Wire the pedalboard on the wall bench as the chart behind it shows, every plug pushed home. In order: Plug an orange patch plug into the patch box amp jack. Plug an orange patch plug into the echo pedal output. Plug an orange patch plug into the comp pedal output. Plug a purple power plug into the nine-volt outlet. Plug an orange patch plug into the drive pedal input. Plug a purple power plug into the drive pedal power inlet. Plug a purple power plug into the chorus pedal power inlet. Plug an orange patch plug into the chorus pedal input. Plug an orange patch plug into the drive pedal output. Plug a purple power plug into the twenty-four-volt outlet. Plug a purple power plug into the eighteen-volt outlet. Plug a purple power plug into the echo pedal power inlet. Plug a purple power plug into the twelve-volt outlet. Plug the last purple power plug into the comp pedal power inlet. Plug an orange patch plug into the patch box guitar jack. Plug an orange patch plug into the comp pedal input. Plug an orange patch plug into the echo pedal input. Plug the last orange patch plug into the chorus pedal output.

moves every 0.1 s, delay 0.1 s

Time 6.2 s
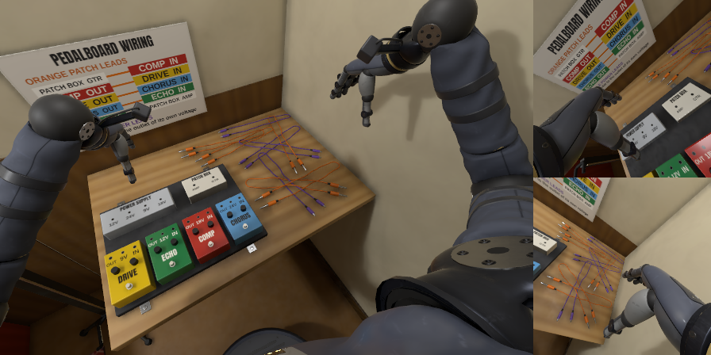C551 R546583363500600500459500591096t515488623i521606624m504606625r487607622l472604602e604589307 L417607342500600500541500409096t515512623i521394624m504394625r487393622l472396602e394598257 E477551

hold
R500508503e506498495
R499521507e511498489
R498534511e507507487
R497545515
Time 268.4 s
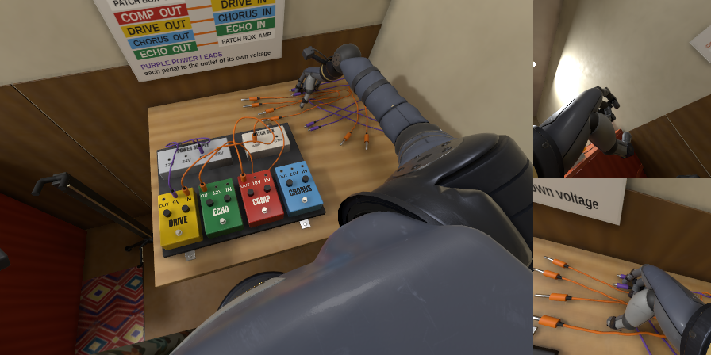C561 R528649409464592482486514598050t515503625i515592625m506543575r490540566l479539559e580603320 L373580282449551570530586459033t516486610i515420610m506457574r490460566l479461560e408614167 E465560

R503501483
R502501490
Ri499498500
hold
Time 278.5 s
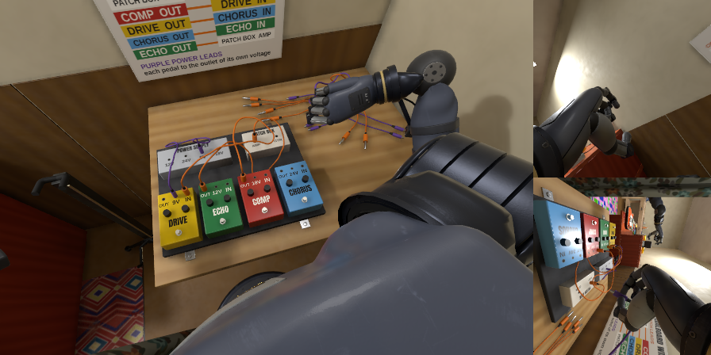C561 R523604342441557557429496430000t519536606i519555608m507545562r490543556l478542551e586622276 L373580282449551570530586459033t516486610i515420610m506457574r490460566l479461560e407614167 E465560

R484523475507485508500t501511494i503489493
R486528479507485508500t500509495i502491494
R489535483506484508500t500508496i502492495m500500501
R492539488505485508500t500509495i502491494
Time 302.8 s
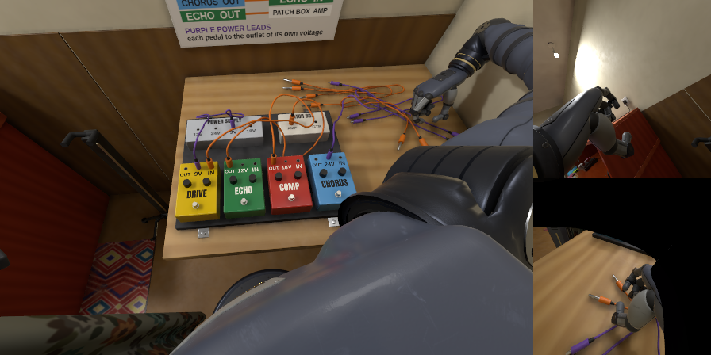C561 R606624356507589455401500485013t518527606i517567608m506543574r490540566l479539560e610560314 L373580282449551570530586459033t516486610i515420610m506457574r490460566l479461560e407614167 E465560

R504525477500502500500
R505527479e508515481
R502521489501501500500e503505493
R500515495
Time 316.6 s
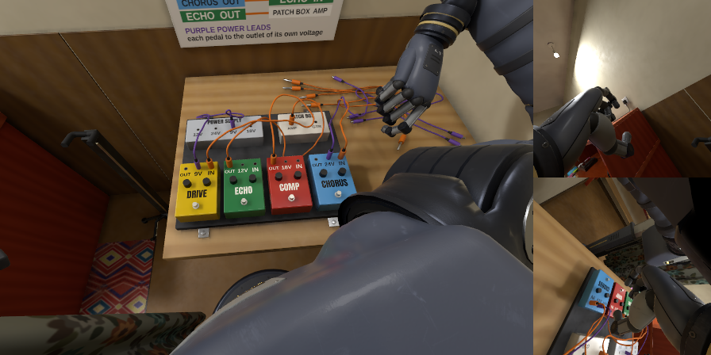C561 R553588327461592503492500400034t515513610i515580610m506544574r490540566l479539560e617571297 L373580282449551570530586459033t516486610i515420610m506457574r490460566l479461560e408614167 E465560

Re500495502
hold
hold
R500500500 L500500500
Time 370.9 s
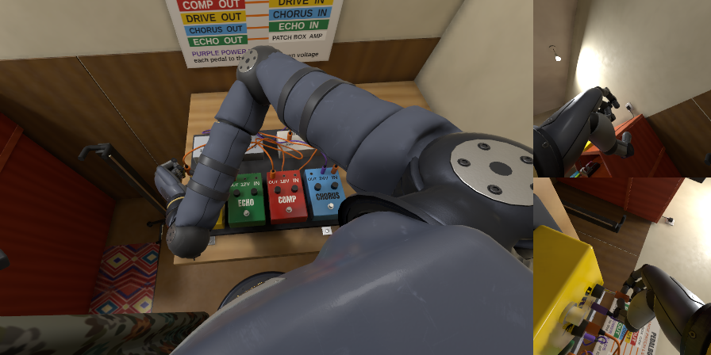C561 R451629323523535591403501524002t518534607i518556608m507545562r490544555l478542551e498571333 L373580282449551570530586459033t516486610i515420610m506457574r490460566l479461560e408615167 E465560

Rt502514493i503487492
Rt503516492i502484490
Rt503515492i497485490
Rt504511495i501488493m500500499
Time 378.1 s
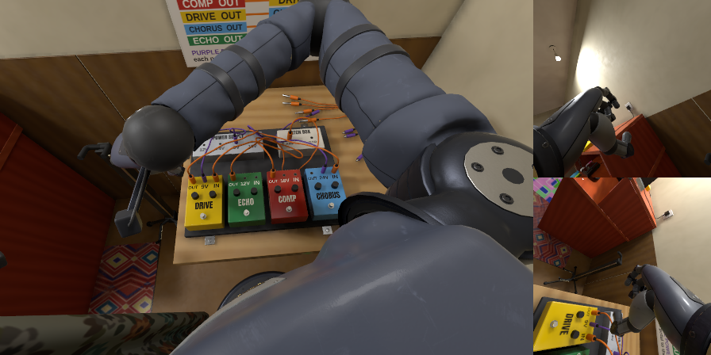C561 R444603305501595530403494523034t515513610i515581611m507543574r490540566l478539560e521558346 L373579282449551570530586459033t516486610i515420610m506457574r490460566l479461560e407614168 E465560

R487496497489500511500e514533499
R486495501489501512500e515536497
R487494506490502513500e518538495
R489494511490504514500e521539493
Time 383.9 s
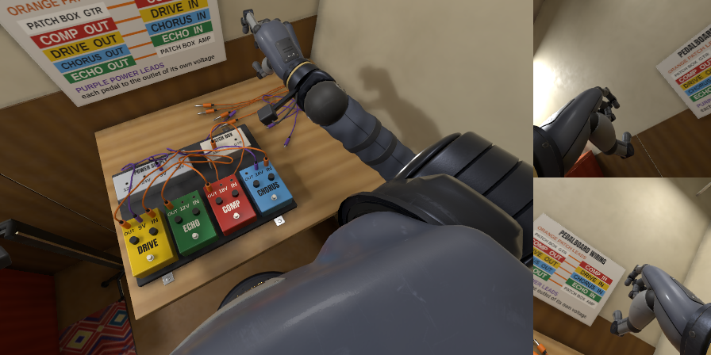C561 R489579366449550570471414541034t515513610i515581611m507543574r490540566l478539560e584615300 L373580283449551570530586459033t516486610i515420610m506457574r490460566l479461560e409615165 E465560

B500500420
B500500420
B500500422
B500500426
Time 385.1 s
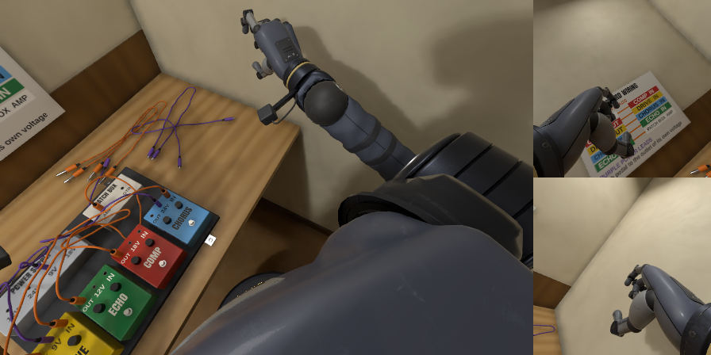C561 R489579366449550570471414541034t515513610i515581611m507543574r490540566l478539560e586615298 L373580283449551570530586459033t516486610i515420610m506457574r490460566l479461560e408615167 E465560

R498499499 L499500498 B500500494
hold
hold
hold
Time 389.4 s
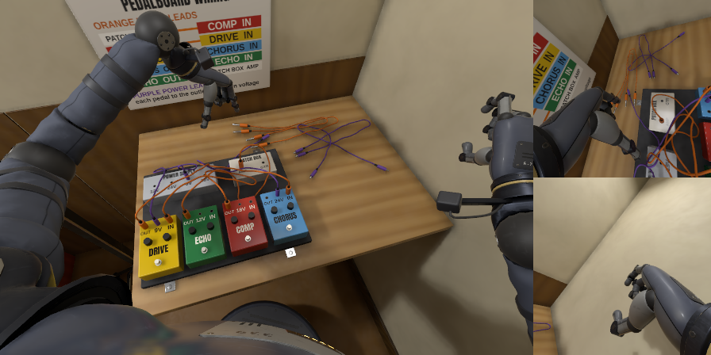C555 R594580328518550584511414549034t515513610i515581611m507543574r490540566l478539560e609617210 L470607365499597475437481425069t516512623i515399625m506457574r490460566l479461560e401586306 E513555

L507519505487507510500
L507527504487507510500
L506538503489506509500
L504544502491505508500
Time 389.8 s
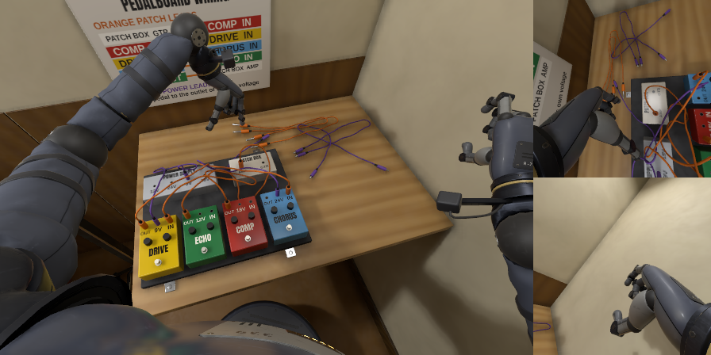C555 R594581328518550584511414549034t515513610i515581611m507543574r490540566l478539560e609617210 L473619366480588456434455440069t516512623i515399625m506457574r490460566l479461560e416585315 E513555

L501540501494504505500
L500529500498502503500
L500515500
L500505499500500500500
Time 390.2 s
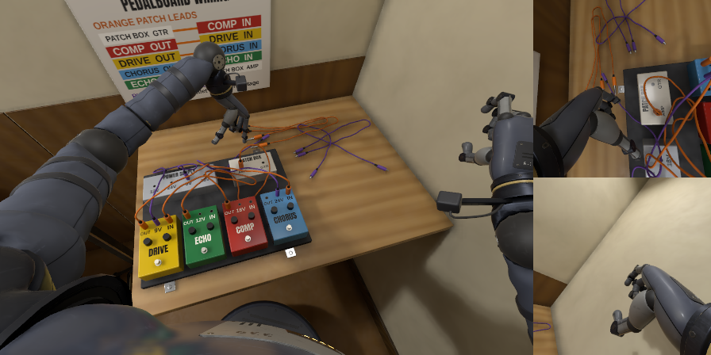C555 R594580328518550584511414549034t515513610i515581611m507543574r490540566l478539560e609617210 L473631366474583451435448445069t516512623i515399625m506457574r490460566l479461560e421588316 E513555

hold
hold
hold
hold
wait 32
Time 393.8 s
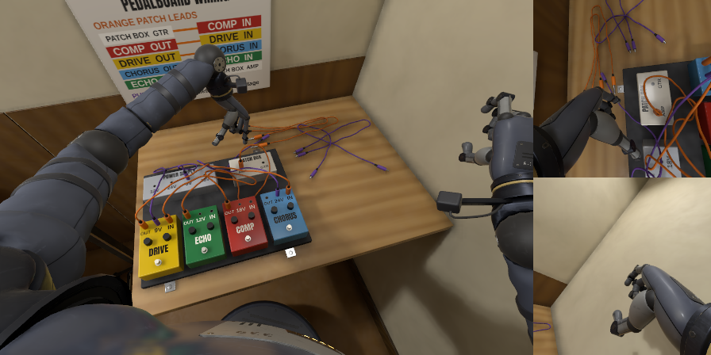C555 R594580328518550585511414549034t515513610i515581611m507543574r490540566l478539560e609617210 L473632366474584451435448445070t515512623i515398625m506457574r490460566l479461560e421589316 E513555

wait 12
L500504500
L500508501
L500512501
L500514500
L500515500
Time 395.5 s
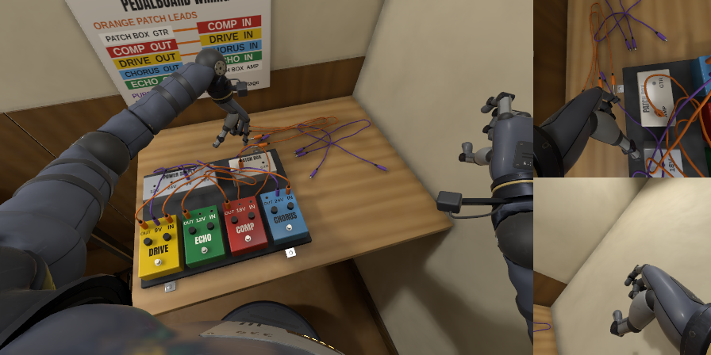C555 R594580328518550585511414549034t515513610i515581611m507543574r490540566l478539560e609617210 L473636367474583451435448445070t515512623i515397625m506457574r490460566l479461560e422590315 E513555

L499515500
L499515500
L500514500
L500512500
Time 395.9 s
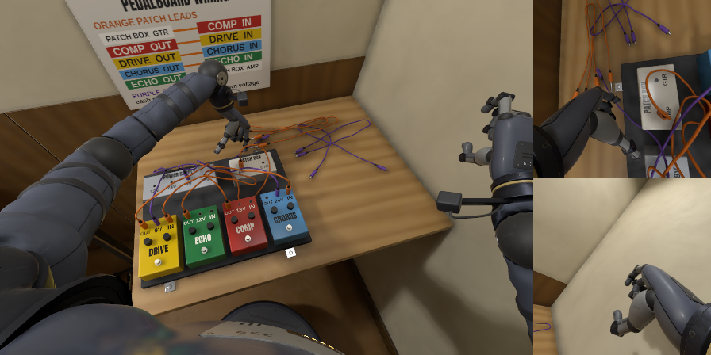C555 R594580328518550585511414549034t515513610i515581611m507543574r490540566l478539560e609617210 L472642367474583451435448445070t515512623i515397625m506457574r490460566l479461560e422592314 E513555

L500509500
hold
L500501500
Li500497499
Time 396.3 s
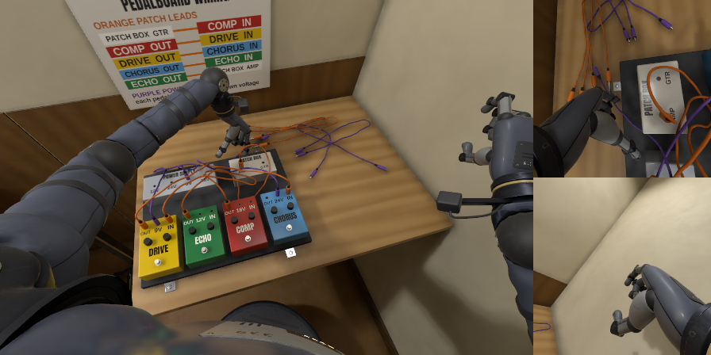C555 R594580328518550585511414549034t515513610i515581611m507543574r490540566l478539560e609617210 L473645367474583451435448445070t515512623i515397625m506457574r490460566l479461560e423594314 E513555

hold
Li500497499
Li500497499
Li500497499
Li500496499
L498500501
L496500503
L495500504i500497499
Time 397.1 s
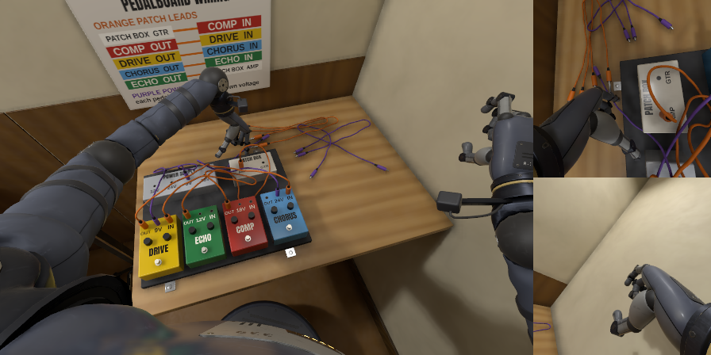C555 R594580328518550585511414549034t515513610i515581611m507543574r490540566l478539560e609617210 L472645367474584452434448445071t515512623i515394624m506457574r490460566l479461560e423593314 E513555

L496500504
L496501504
L496501504
L495501503
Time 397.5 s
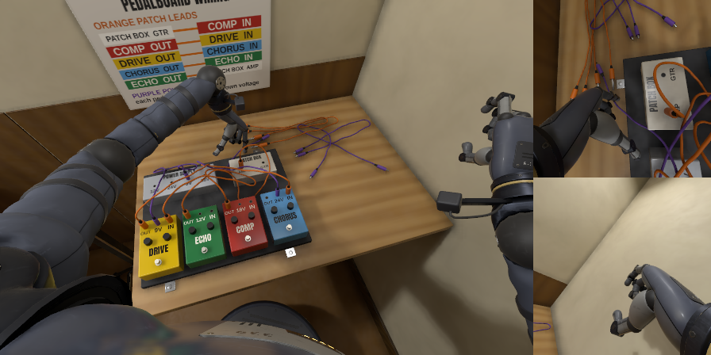C555 R594580328518550585511413549034t515513610i515581611m507543574r490540566l478539560e609617210 L470645369474584452434448445072t515512623i516393623m506457574r490460566l479461560e423593314 E513555

L495501503i499500500
L494501504
L495501504500500501500i499501500
L495501503i498502500
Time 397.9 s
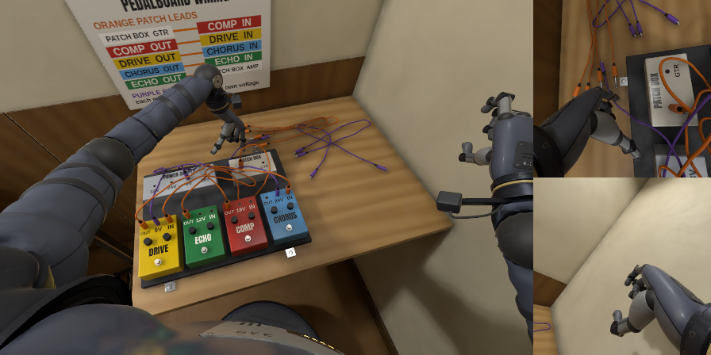C555 R594580328518550585511413549034t515513610i515581611m507543574r490540566l478539560e609617210 L468645371474584452434448445072t515512623i516393623m506457574r490460566l479461560e423592315 E513555

L495501503
L494501503
L494501504i499501500
L494501504
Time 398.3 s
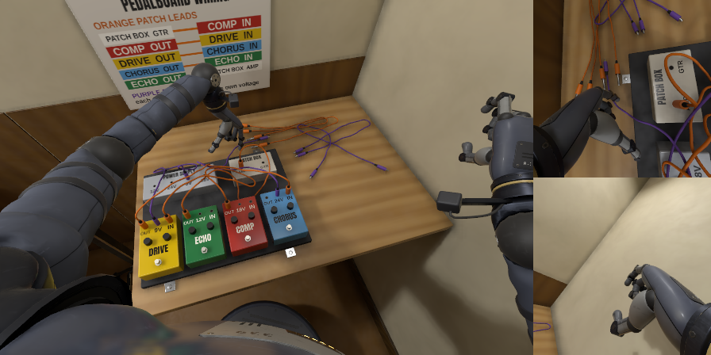C555 R594580328518550585511414549034t515513610i515581611m507543574r490540566l478539560e609617210 L466645372474584452434448445071t515512623i515394623m506457574r490460566l479461560e423592315 E513555

L495501503
L495501502
L494501501
L493501501
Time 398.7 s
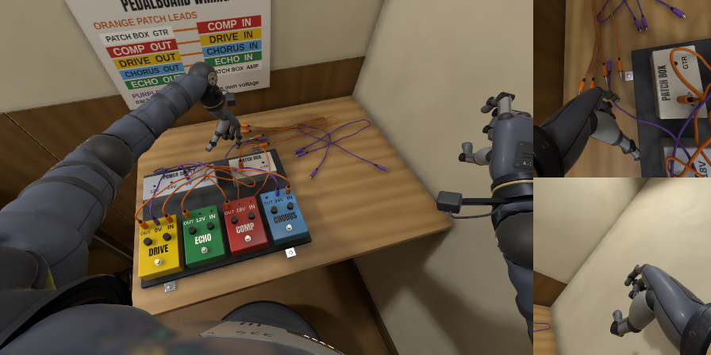C555 R594580328518550585511414549034t515513610i515581611m507543574r490540566l478539560e609617210 L464645373474584452434448445071t515512623i515395623m506457574r490460566l479461560e422591315 E513555

L494501501i499501500
L494501501i499503501
L494501502i500505501
L494500502i500506502
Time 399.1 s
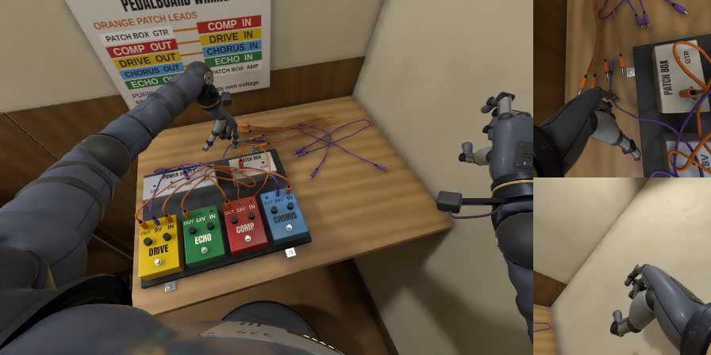C555 R594580328518550585511414549034t515513610i515581611m507543574r490540566l478539560e609617210 L461645373474584452435448445070t516512623i515397624m506457574r490460566l479461560e421591315 E513555

L495500501i500506502
L495500501i500501501
L495500501i500495499
L495499502i500493498
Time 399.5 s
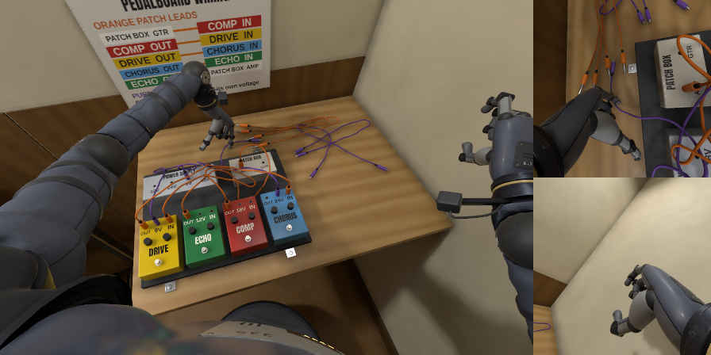C555 R594580328518550585511414549034t515513610i515581611m507543574r490540566l478539560e609617210 L459646374474584452435448445068t516512623i515401626m506457574r490460566l479461560e421591315 E513555

L494500502i500493498
R500500500 L495500502i500495498
L494501501i500496498
L494501502
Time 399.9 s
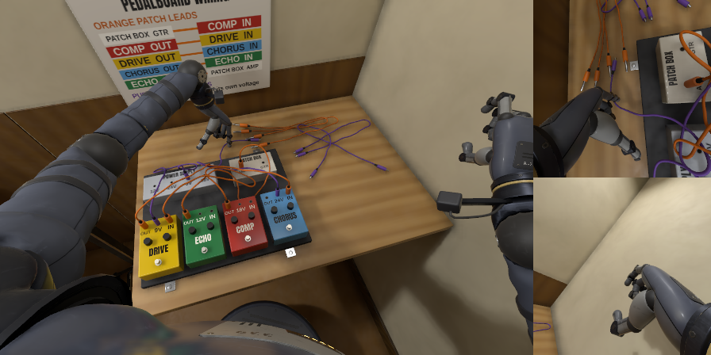C555 R594580328518550585511414549034t515513610i515581611m507543574r490540566l478539560e609617210 L457645375474584452435448445071t515512623i515395624m506457574r490460566l479461560e420590315 E513555

L494500502i500497499
L494500501
L494500501
L494501501
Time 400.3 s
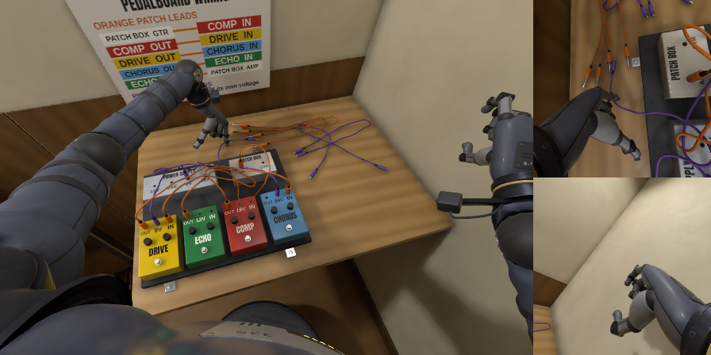C555 R594580328518550585511413549034t515513610i515581611m507543574r490540566l478539560e609617210 L454645375474584452435448445072t515512623i516393623m506457574r490460566l479461560e419590315 E513555

L494501501
L494501501i499500500
L494501501i499501500
L494501501
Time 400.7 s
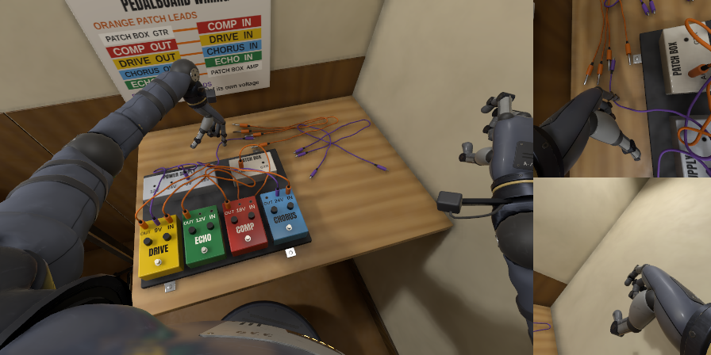C555 R594580328518550585511414549034t515513610i515581611m507543574r490540566l478539560e609617210 L452645376474584452434448445072t515512623i516392623m506457574r490460566l479461560e419589314 E513555

L493501500i499502500
L493501500
L494501500
L494501500
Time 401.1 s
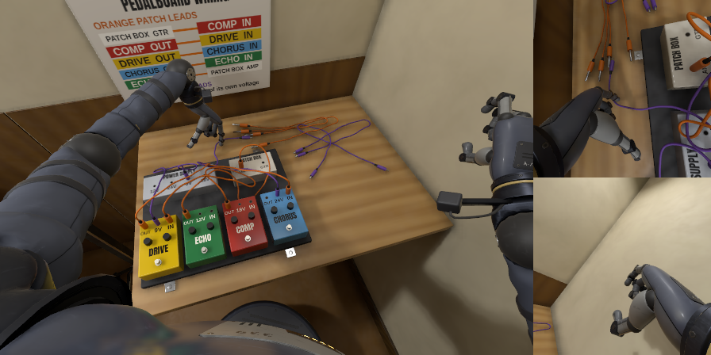C555 R594580328518550585511414549034t515513610i515581611m507543574r490540566l478539560e609617210 L449645376474584452434448445072t515512623i515394623m506457574r490460566l479461560e417589314 E513555

L494501500i499501500
L494501500
L494501500i499502500
L494500500i499503501
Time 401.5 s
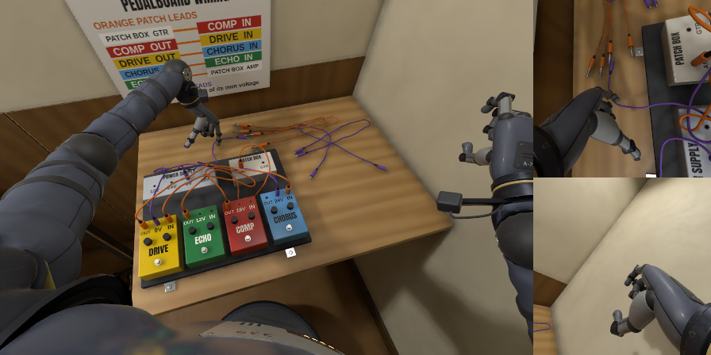C555 R594580328518550585511414549034t515513610i515581611m507543574r490540566l478539560e609617210 L447645376474584452434448445071t515512623i515395623m506457574r490460566l479461560e416589314 E513555

L494500500i499505502
L494500501i500506502
L494500501i500506502
L494500500
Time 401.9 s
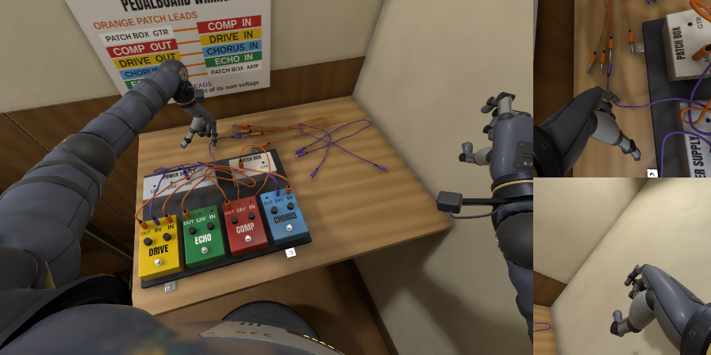C555 R594580328518550585511414549034t515513610i515581611m507543574r490540566l478539560e609617210 L444646376474584452435448445068t516512623i515401625m506457574r490460566l479461560e415589313 E513555

L494500500i501495499
L494500500i501493498
Li501493498e497496500
Li500495498
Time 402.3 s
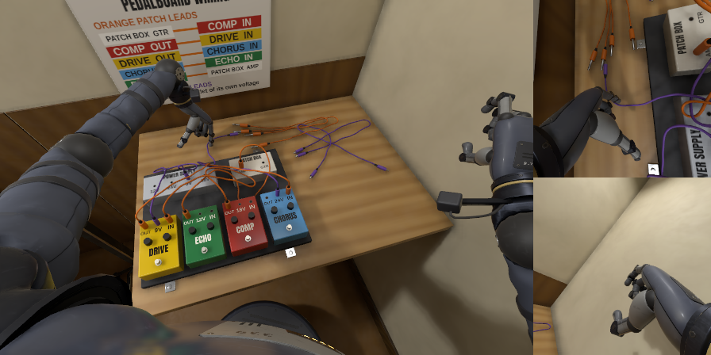C555 R594580328518550585511413549034t515513610i515581611m507543574r490540566l478539560e609617210 L442646376474584452435448445070t516512623i516397624m506457574r490460566l479461560e414588313 E513555

Li499495499
hold
hold
hold
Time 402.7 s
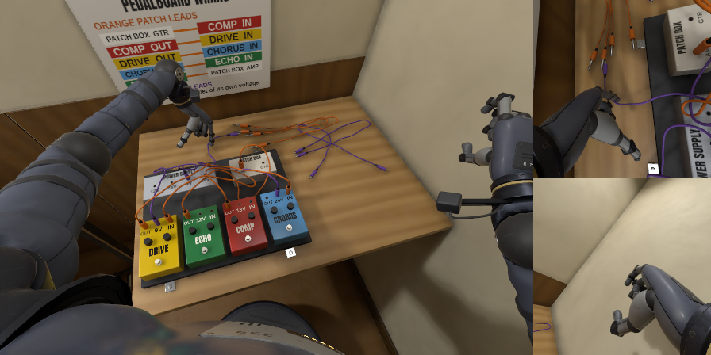C555 R594581328518550585511414549034t515513610i515581611m507543574r490540566l478539560e609617210 L442645376474584452435448445071t515512623i515395624m506457574r490460566l479461560e414588313 E513555

Li500497498
L502501501
L507500500i500498499
L512498499i500499500
L514497499i500503501
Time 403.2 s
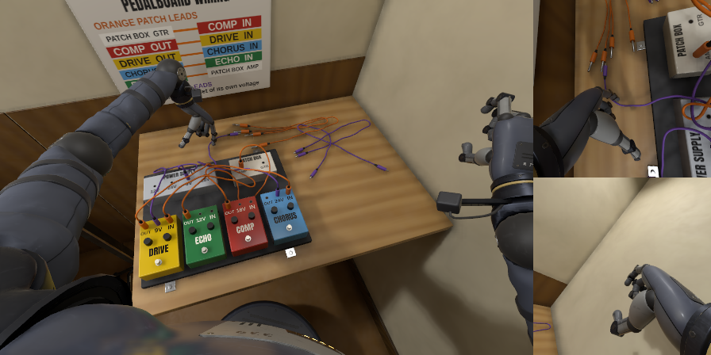C555 R595581328518550585511414549034t515513610i515581611m507543574r490540566l478539560e609617210 L445645376474584452435448445072t515512623i515393622m506457574r490460566l479461560e415588313 E513555

R500500500 L513494499i500503501
L508487500i500501501
L503479500
L500472500i500499500
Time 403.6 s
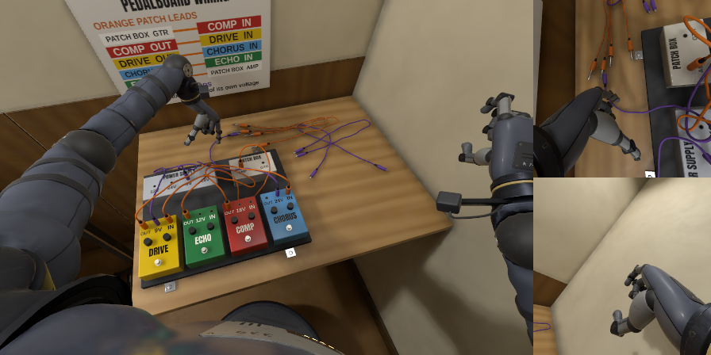C555 R594581328518550585511414549034t515513610i515581611m507543574r490540566l478539560e609617210 L448641376474583452435448445071t515512623i515395624m506457574r490460566l479461560e416587314 E513555

L499471499
L500481500
hold
hold
